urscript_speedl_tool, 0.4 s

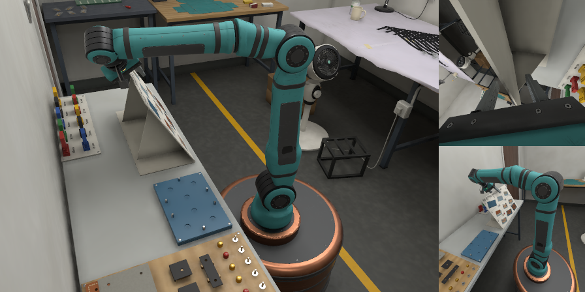R -266 542 1074, 20 75 63, -79 50 -35, 56. Base. Camera 1632, 2 60 80, 100 -4 0

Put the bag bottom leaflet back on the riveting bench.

speedl(in_tool([-0.052, -0.027, -0.086, 0.00, 0.00, 0.00]), a=5)
rq_move(125)
set_base([0.000, 0.000, 0.000])
